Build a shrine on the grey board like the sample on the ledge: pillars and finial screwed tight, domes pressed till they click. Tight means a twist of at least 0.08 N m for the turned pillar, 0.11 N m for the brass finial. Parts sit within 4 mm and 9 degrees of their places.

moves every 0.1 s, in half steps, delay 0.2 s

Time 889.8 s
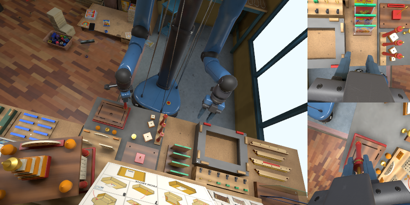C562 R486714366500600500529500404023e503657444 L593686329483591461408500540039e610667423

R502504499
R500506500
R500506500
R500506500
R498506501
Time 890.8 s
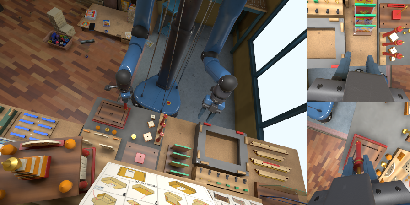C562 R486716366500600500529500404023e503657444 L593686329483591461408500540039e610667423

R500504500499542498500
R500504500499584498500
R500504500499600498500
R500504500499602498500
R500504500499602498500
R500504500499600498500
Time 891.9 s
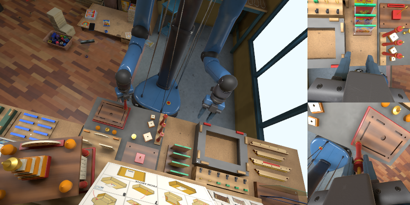C562 R486716366500600499405500469023e503657444 L593686329483591461408500540039e610667423

R500504500500602500500
R500504500499600498500
R501504502499600498500
R500504500499602498500
R500504500499602498500
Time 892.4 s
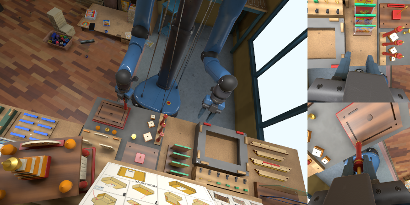C562 R486716366500600499420500560023e503657444 L593686329483591461408500540039e610667423

R500504500499602498500
R500504500499602498500
R500504500499602498500
R500504500499600498500
R502504499499600498500
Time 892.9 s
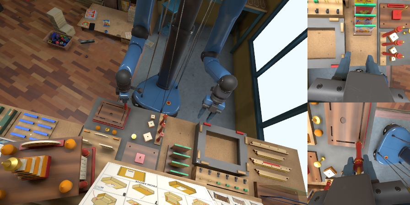C562 R486716366499600500503500600023e503657444 L593686329483591461408500540039e610667423

R502504499499602498500
R500504500499602498500
R500504500497600499500
R500504500497588499500
R500504500499572498500
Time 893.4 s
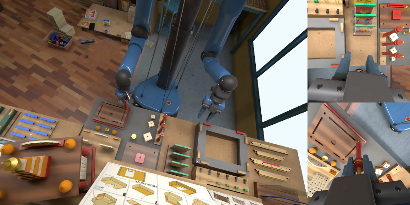C562 R486716366500600500583500555023e503657444 L593686329483591461408500540039e610667423

R500504500500554500500
R500504500500536500500
R500504500500518500500
hold
hold
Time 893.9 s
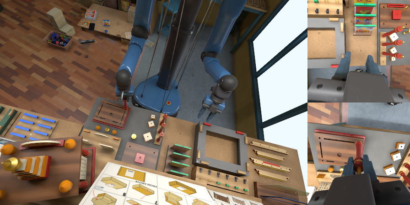C562 R486717366500600500600500506023e503657444 L593686329483591461408500540039e610667423

R500500500
hold
hold
hold
R500500500500500500511
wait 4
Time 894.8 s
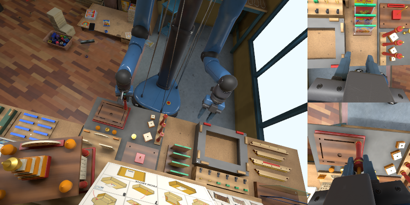C562 R486717366500600500600500505023e503657444 L593686329483591461408500540039e610667423

hold
R500500500500498500500
R500500500500466500500
R500502500500424500500
R500502500500404500500
R500502500500398500500
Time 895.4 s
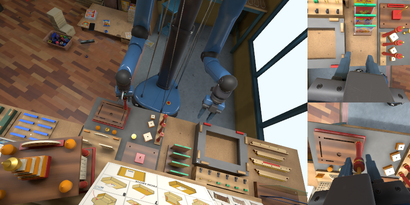C562 R486717366500600500600500509034e503657444 L593686329483591461408500540039e610667423

R500500500500398500500
R501500502500398500500
R501500502498398501500
R500500500500398500500
R500498500500400500500
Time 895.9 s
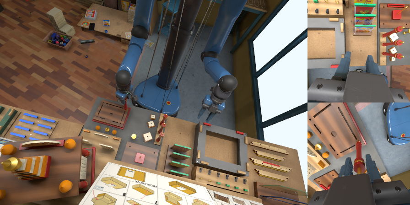C562 R486717366500600500545500590034e503657444 L593686329483591461408500540039e610667423

R498498501500398500500
R499500503500398500500
R500500500500398500500
R500500500500398500500
R500500500498398501500
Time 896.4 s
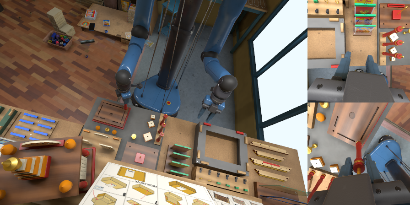C562 R486717366500600499451501587034e503657444 L593686329483591461408500540039e610667423

R500500500498398501500
R500498500501400502500
R500498500501398502500
R501500502500398500500
R501500502500400500500
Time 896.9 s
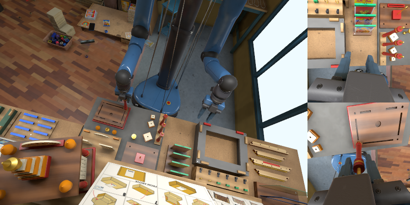C562 R486717366500600499400500509034e503657444 L593686329483591461408500540039e610667423

R500500500498400501500
R500500500498398501500
R500500500500398500500
R500498500501398502500
R500498500501398502500
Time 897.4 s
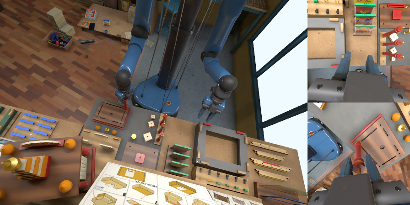C562 R486717366500600499436499423034e503657444 L593686329483591461408500540039e610667423

R500500500500398500500
R500500500500398500500
R499500503498410501500
R501498502498424501500
R500498500500444500500
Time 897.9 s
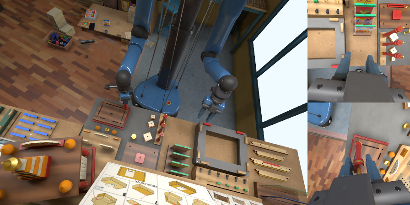C562 R486717366500600500528500404034e503657444 L593686329483591461408500540039e610667423

R500500500500464500500
R500500500500482500500
R500500500500494500500
hold
R500500500500500500466
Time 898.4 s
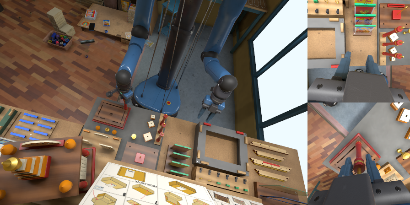C562 R486717366500600499568500427034e503657444 L593686329483591461408500540039e610667423

hold
hold
hold
hold
hold
R501498502500502500500
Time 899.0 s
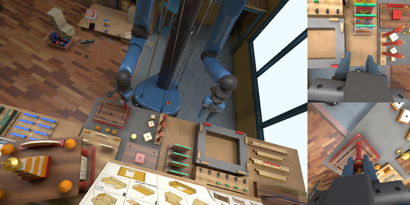C562 R486717366500600499569500427023e503657444 L593686329483591461408500540039e610667423

R501498502500534500500
R500498500500576500500
R500498500500598500500
R501498502499602498500
R500498500499602498500
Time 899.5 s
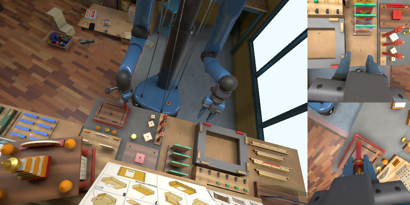C562 R486717366500600500537500407023e503657444 L593686328483591461408500540039e610667423

R500498500501602497500
R500498500499602498500
R500498500500600500500
R500498500500600500500
R500498500499602498500
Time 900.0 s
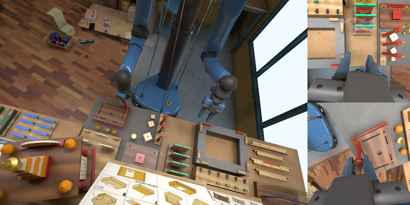C562 R486717366500600499452500412023e503657444 L593686329483591461408500540039e610667423

R500500500499602498500
R500500500499602498500
R500500500500602500500
R500500500499602498500
R500500500499602498500
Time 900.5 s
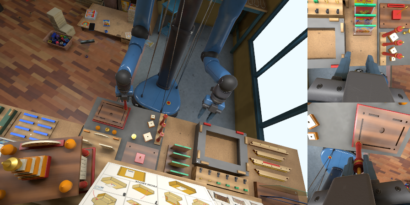C562 R486717366500600499401500489023e503657444 L593686329483591461408500540039e610667423

R500500500499602498500
R500500500499602498500
R500500500499602498500
R500500500499602498500
R500500500499602498500
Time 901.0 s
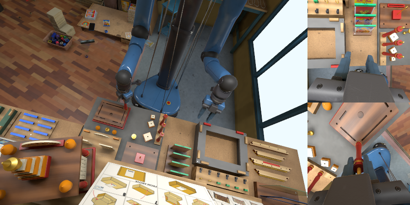C562 R486717366500600500443500582023e503657444 L593686329483591461408500540039e610667423

R500500500499602498500
R500500500499602498500
R500500500499602498500
R500500500499602498500
R500500500499602498500
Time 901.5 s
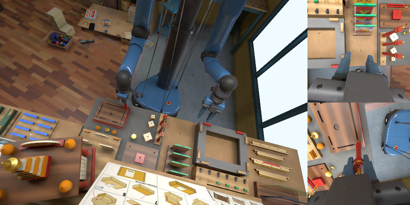C562 R486717366500600500536500593023e503657444 L593686329483591461408500540039e610667423

R500500500499600498500
R500500500499590498500
R500500500499576498500
R500500500500556500500
R500500500500536500500
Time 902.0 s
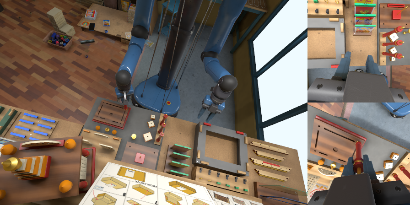C562 R486717366500600500596500529023e503657444 L593686329483591461408500540039e610667423

R500500500500520500500
hold
hold
R500500500500500500511
hold
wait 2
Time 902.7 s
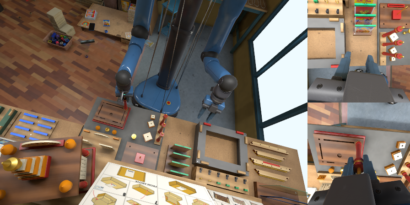C562 R486717366500600500600500505023e503657444 L593686329483591461408500540039e610667423

hold
hold
R501498502500498500500
R501498502500464500500
R500500500500424500500
R498500501500404500500
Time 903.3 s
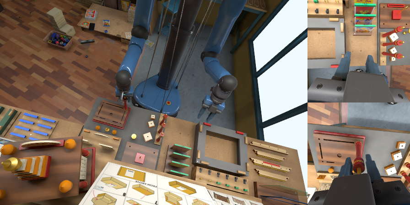C562 R486717366500600500600500505034e503657444 L593686329483591461408500540039e610667423

R498498501498398501500
R500500500498398501500
R500500500500398500500
R501498502500398500500
R501498502500398500500
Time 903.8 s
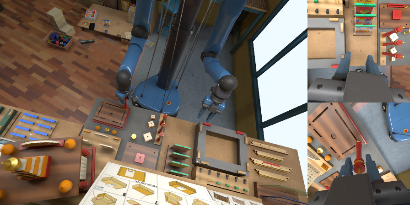C562 R486718366500600499553501585034e503657444 L593686329483591461408500540039e610667423

R500500500500398500500
R500500500500400500500
R500500500501400502500
R500500500499398503500
R500498500500398500500
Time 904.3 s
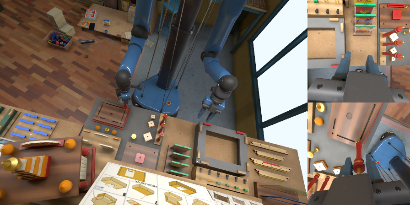C562 R486717366501600499469501595034e503657444 L593686329483591461408500540039e610667423

R501500502500398500500
R500500500500398500500
R500500500500398500500
R500498500500398500500
R498500501498398501500
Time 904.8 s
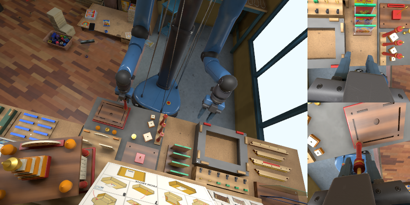C562 R486718366500600499402500518034e503657444 L593686329483591461408500540039e610667423

R500500500498398501500
R501500502501400502500
R501498502501400502500
R500498500500398500500
R500500500500398500500
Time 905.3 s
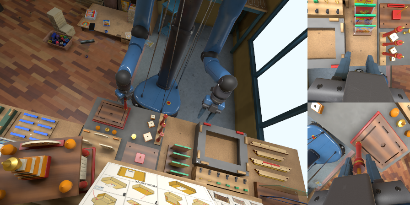C562 R486718366500600500429500429034e503657444 L593686329483591461408500540039e610667423

R500500500498398501500
R500498500498398501500
R500498500500400500500
R500500500500410500500
R500500500500424500500
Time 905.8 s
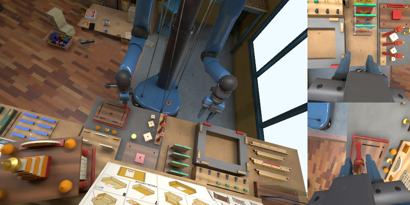C562 R486717366500600499519499402034e503657444 L593686329483591461408500540039e610667423

R500500500500444500500
R500500500498464501500
R498500501498480501500
R499498503
R501498502
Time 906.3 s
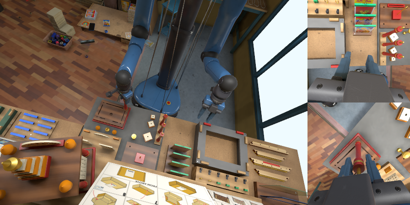C562 R486718366500600499568499427034e503657444 L593686328483591461408500540039e610667423

R500500500500502500466
R500500500
hold
hold
hold
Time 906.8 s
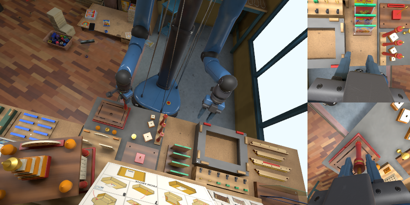C562 R486717366500600499569499427034e503657444 L593686329483591461408500540039e610667423

hold
R500500500500502500500
R500500500500534500500
R500500500502576499500
R500500500502596499500
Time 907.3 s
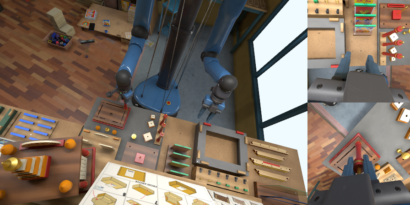C562 R486717366500600499568499427023e503657444 L593686329483591461408500540039e610667423

R501500502500600500500
R500500500499602498500
R500500500499602498500
R500500500499602498500
R500500500499602498500
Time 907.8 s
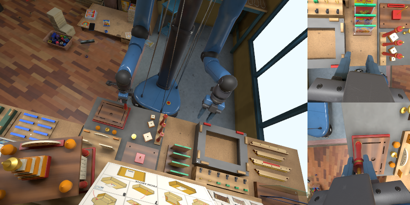C562 R486718366500600499480499402023e503657444 L593686329483591461408500540039e610667423

R500500500499602498500
R500500500499602498500
R500500500500602500500
R500500500500602500500
R500500500499602498500
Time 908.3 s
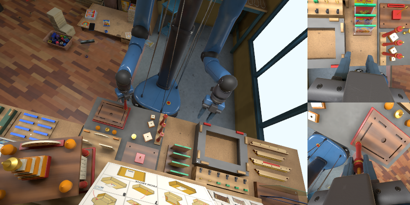C562 R486718366500600499408500461023e503657444 L593686329483591461408500540039e610667423

R500500500499602498500
R500500500499602498500
R500500500499602498500
R500500500499602498500
R500500500499602498500
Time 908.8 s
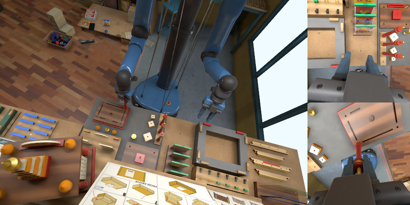C562 R486718366500600499416500555023e503657444 L593686329483591461408500540039e610667423

R500500500499602498500
R500500500499602498500
R500500500499602498500
R500500500499602498500
R500500500499602498500
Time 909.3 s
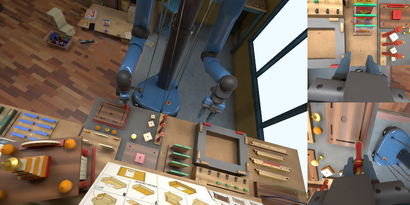C562 R486718366499600500498500600023e503657444 L593686329483591461408500540039e610667423

R500500500499602498500
R500500500499602498500
R500500500499600498500
R500500500499590498500
R500500500500576500500
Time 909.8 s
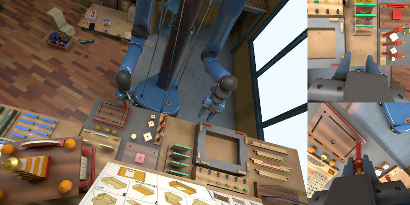C562 R486718366500600500582500558023e503657444 L593686329483591461408500540039e610667423

R500500500500556500500
R500500500500538500500
R500500500500520500500
hold
hold
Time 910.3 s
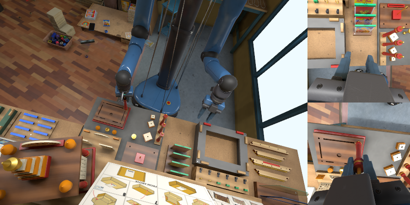C562 R486718366500600500600500506023e503657444 L593686329483591461408500540039e610667423

R500500500500500500511
hold
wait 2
R500500500500496500500
R500500500500464500500
R501498502498422501500
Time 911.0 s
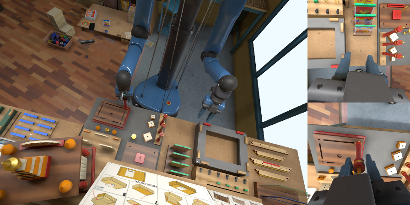C562 R486718366500600500600500505034e503657444 L593686329483591461408500540039e610667423

R501498502498398501500
R500500500500394500500
R500500500500394500500
R498500501500394500500
R498500501500394500500
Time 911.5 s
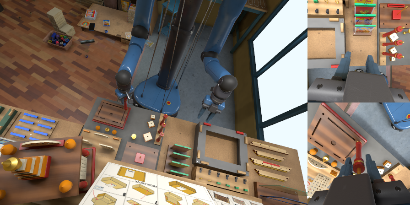C562 R486718366500600499573501568034e503657444 L593686329483591461408500540039e610667423

R500500500500394500500
R501498502500394500500
R501498502501394502500
R500500500499394503500
R500500500498394501500
